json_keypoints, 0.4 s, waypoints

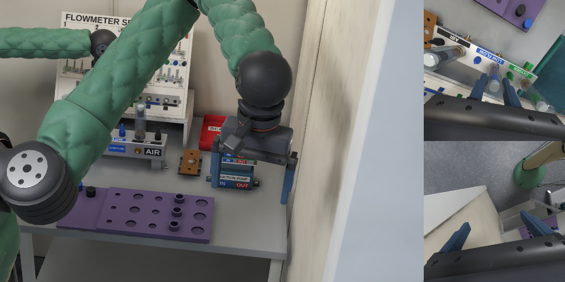R 80 -649 564, 0 0 -100, 0 100 0, 110. L 809 -57 191, 0 0 -100, -43 90 0, 34. Base. Camera -871 -811 1272, 82 20 -54, 28 -96 7
{"right": {"points": [79.9, -649.1, 684.4, 79.7, -713.9, 564.3, 79.6, -583.9, 564.6]}, "left": {"points": [808.4, -57.4, 310.7, 796.9, -32.6, 190.8, 820.2, -81.3, 190.7]}, "base": [0.0, 0.0, 0.000]}

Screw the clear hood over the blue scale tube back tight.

{"right": {"points": [80.1, -649.4, 684.2, 79.7, -714.1, 564.1, 79.7, -584.1, 564.3]}, "left": {"points": [809.2, -57.6, 310.2, 818.7, -34.7, 190.3, 799.4, -79.8, 190.1]}}
